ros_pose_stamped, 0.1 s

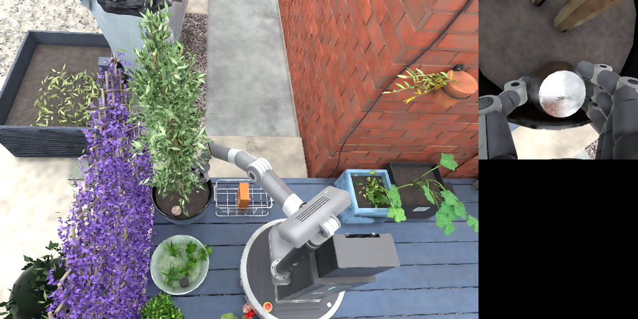R 557 570 283, -18 34 -92, 55 81 19, 73, tips 0 -51 176, 30 36 177, 0 45 178, -30 41 178. Camera -301 478 2032, 49 -10 -87, -4 -100 9
pose: {position: {x: 0.5566, y: 0.5702, z: 0.2832}, orientation: {x: -0.274, y: -0.942, z: -0.139, w: 0.136}}
gripper: {position: 0.0725}
thumb: {thumb_x: 0.0000, thumb_y: -0.0510, thumb_z: 0.1758}
index: {index_x: 0.0303, index_y: 0.0356, index_z: 0.1771}
middle: {middle_x: 0.0000, middle_y: 0.0448, middle_z: 0.1783}
ring: {ring_x: -0.0303, ring_y: 0.0414, ring_z: 0.1780}

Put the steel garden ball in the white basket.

pose: {position: {x: 0.5567, y: 0.5703, z: 0.2859}, orientation: {x: -0.274, y: -0.942, z: -0.139, w: 0.136}}
gripper: {position: 0.0575}
thumb: {thumb_x: 0.0000, thumb_y: -0.0355, thumb_z: 0.1738}
index: {index_x: 0.0303, index_y: 0.0325, index_z: 0.1764}
middle: {middle_x: 0.0000, middle_y: 0.0320, middle_z: 0.1764}
ring: {ring_x: -0.0303, ring_y: 0.0318, ring_z: 0.1762}
